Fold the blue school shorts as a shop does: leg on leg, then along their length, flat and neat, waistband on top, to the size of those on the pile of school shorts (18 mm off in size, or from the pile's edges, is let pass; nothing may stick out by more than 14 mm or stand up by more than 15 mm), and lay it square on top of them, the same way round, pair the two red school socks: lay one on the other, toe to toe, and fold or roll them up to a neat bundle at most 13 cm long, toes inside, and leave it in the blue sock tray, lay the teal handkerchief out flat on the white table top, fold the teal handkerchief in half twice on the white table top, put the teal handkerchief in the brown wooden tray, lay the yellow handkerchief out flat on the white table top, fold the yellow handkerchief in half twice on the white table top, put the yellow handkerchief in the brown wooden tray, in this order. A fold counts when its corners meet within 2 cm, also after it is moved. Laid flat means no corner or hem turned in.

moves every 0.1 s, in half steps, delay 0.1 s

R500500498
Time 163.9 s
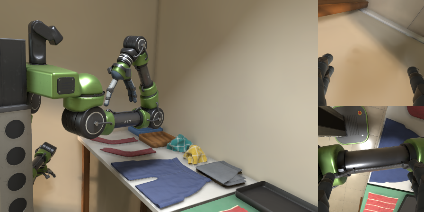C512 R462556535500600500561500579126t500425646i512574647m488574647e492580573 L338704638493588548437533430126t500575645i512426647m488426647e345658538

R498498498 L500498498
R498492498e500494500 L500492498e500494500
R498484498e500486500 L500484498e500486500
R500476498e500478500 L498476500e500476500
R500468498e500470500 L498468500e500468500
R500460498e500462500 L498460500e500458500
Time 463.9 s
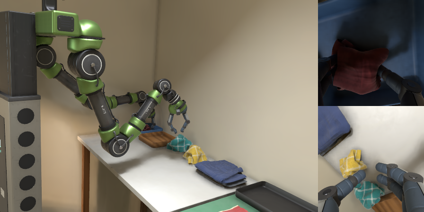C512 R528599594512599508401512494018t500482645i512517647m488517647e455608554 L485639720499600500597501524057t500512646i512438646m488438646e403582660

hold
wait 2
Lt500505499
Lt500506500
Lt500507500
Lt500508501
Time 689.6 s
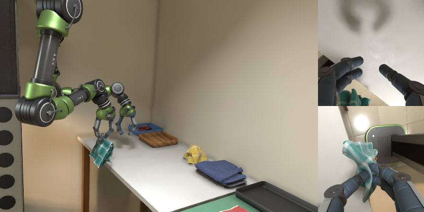C512 R437608571488599494411486457000t500490647i512505648m488506647e397560488 L458617627496599483598500481028t500523645i512478646m488478646e360565616

hold
hold
hold
hold
hold
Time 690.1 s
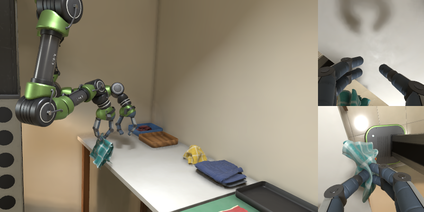C512 R437608572487599494411486457000t500490647i512505648m488506647e397560488 L458617627496599483598500481028t500523645i512478646m488478646e360565616

hold
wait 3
R496506499
R495516497
R493528495500498500500
R493536495
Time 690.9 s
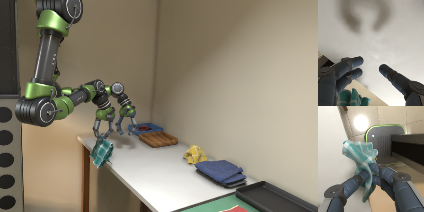C512 R437609572487599494411486457000t500490647i512505648m488506647e397560488 L458617627496599483598500481028t500523645i512478646m488478646e360565616

R493542497500496500500
R495544497500496500500
R496544499502496498500
R498544498502496500500
R500544500500498500500
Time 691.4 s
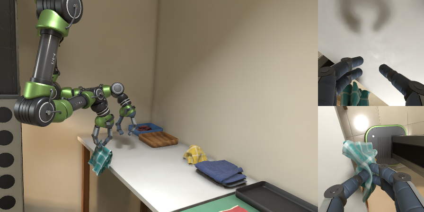C512 R436618571487599493412486455000t500490647i512505648m488506647e397559486 L458617627496599483598500481028t500523645i512478646m488478646e360565616

R504542501498498502500
R509542505498500502500
R513540508499500504500
R518536511499500504500
R524530514497500505500
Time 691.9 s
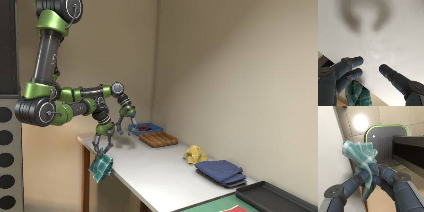C512 R437627571486599492413484454000t500490647i512505648m488506647e397560489 L458617627496599483598500481028t500523645i512478646m488478646e360565616

R529524518497500505500
R533518519497500507500
R538512521497500507500
R538508521497500507500
R539506520497500505500
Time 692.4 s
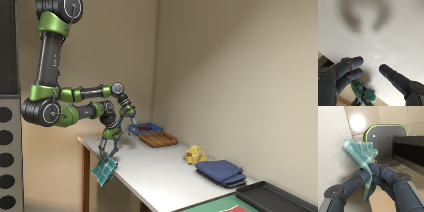C512 R443633575481598490414479454000t500490647i512505648m488506647e398563498 L458617627496599483598500481028t500523645i512478646m488478646e360565616

R538506521497500505500
R538506521
R538506523498500502500
R538504521
R538504521500500502500
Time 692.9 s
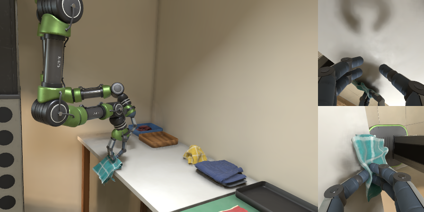C512 R452634580478597488414475455000t500490647i512505648m488506647e402564507 L458617627496599483598500481028t500523645i512478646m488478646e360565616

R538502521500500502500
R538502521498500502500
R533500517
R524500514
R513500508500500500500
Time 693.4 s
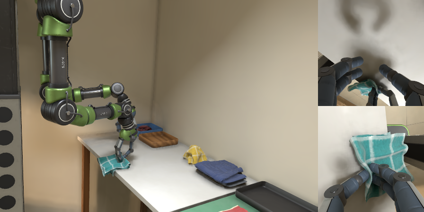C512 R460635584476596487415473455000t500490647i512505648m488506647e407565515 L458617627496599483598500481028t500523645i512478646m488478646e360565616

hold
hold
hold
hold
R505500503
R513500506
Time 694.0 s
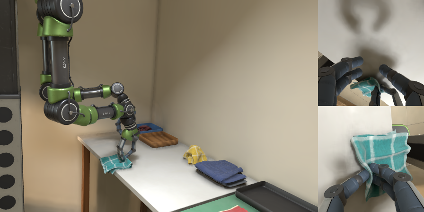C512 R462635585476596487415473455000t500490647i512505648m488506647e409565517 L458617627496599483598500481028t500523645i512478646m488478646e360565616

R522500513
R529500516
R533502519
R535502519
R535502519
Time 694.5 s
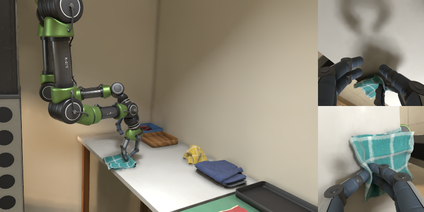C512 R467636588476596487415473455000t500490647i512505648m488506647e412565521 L458617627496599483598500481028t500523645i512478646m488478646e360565616

R535502517
R535502517
R535502519
R535502519
R535500519502500498500
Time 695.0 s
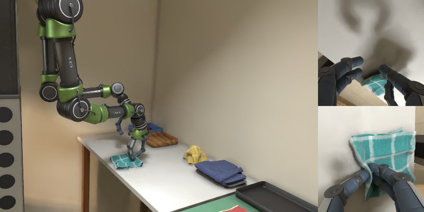C512 R475637592476596487415472455000t500490647i512505648m488506647e417564527 L458617627496599483598500481028t500523645i512478646m488478646e360565616

R535502519
R533502517502500498500
R529502516
R522500511
R513498506
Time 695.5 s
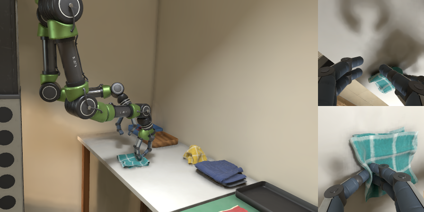C512 R482637596477596488415474455000t500490647i512505648m488506647e423562533 L458617627496599483598500481028t500523645i512478646m488478646e360565616

hold
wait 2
Rt500527485i500478488m500481490
R498496498t500517490i500488492m500491494
Rt500496497i500509498m500510499
R498494500t500481499i500518499m500520500
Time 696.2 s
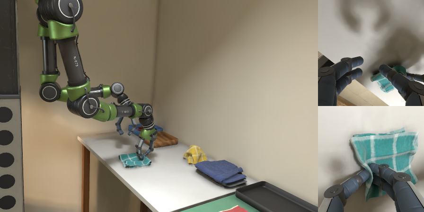C512 R484637597477597488415474455000t500490647i512505648m488506647e424562534 L458617627496599483598500481028t500523645i512478646m488478646e360565616

Rt500477500i500522499m500524500
R500494498i500519500m500517500
R500494498t500493500i500511500m500508500
R500494498t500499500
R498494498
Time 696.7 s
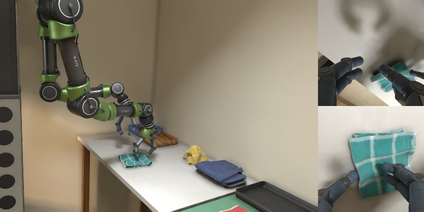C512 R484636597477597488415474455044t500468645i512528646m488530646e424562534 L458617627496599483598500481028t500523645i512478646m488478646e360565616

hold
R498494498
hold
hold
hold
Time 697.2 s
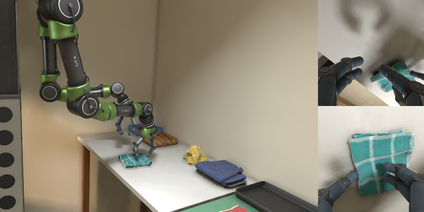C512 R484635597477597488415474455045t500469645i512530646m488530646e424562534 L458617627496599483598500481028t500523645i512478646m488478646e360565616

R498490500
R498480500
R498468500
R497462496
R493458493502500498500
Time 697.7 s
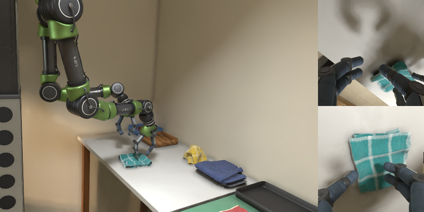C512 R484632597477597488415474455045t500469645i512530646m488530646e424562533 L458617627496599483598500481028t500523645i512478646m488478646e360565616

R486462486
R479468479
R474474474500500498500
R474480476
R479486481
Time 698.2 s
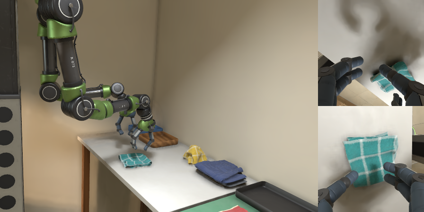C512 R481625594478597489414476455045t500469645i512530646m488530646e420563529 L458617627496599483598500481028t500523645i512478646m488478646e360565616

R486492490
hold
hold
hold
R495504491502504498500t500504500i500496500m500496500
R491508481503510493500t500512500i500488500m500488500
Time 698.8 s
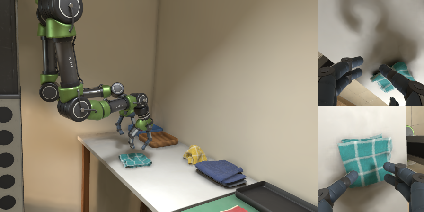C512 R479624592479597488414476455045t500469645i512530646m488530646e417564527 L458617627496599483598500481028t500523645i512478646m488478646e360565616

R485514468503518491500t500506500i500495500m500495500
R482518460504522487500t500506498i500495499m500495499
R479522455504526487500t500503500i500497500m500497500
R479524453504528485500t500505499i500496499m500496499
R479524453504528485500t500513496i500490497m500490497
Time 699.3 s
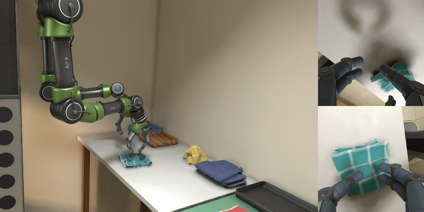C512 R476627586484598493408482465026t500478644i512521646m488522646e411565520 L458617627496599483598500481028t500523645i512478646m488478646e360565616

R479524453504528485500t500501500i500499500m500499500
R479524453504528485500t500506498i500494499m500494499
R479522455504526485500t500495503i500502502m500502502
R482520460504522487500t500502500i500499500m500498500
R485516470503518491500t500495502i500503501m500503501
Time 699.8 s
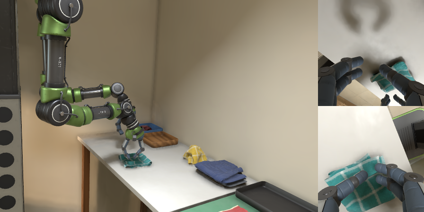C512 R472632576494600498401493485013t500486643i512515645m488515645e402565510 L458617627496599483598500481028t500523645i512478646m488478646e360565616

R491508481m500502501
Ri500502501
hold
hold
hold
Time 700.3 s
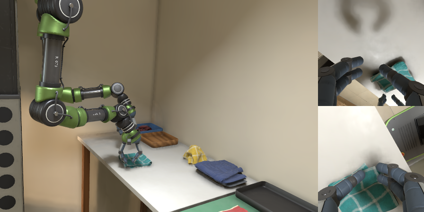C512 R470634572497600500400497493020t500481645i512518646m488518647e400564506 L458617627496599483598500481028t500523645i512478646m488478646e360565616

R498502500500504500500
R498506500500508500500
R498512500500512498500
R498516500500516498500
R498520498500518500500
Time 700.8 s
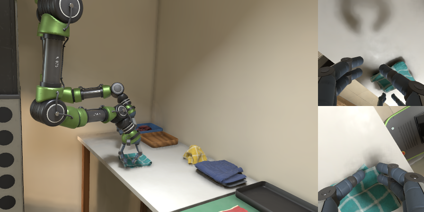C512 R470635573498600500400498498020t500481645i512518647m488518647e400564507 L458617627496599483598500481028t500523645i512478646m488478646e360565616

R498520498500518500500
R498520498500512500500
R498520498
R500516500
R500512500
